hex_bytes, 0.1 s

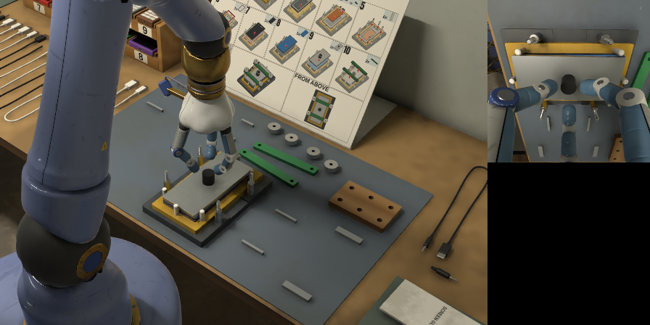R -45 779 909, 0 100 0, 93 0 38, 30, tips 0 -23 146, 20 12 146, -19 12 146. Base. Camera 865, 1 65 76, 100 -2 0

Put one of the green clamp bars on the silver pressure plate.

81C86C7CF80080084FC90800800800800800800800800800800800800
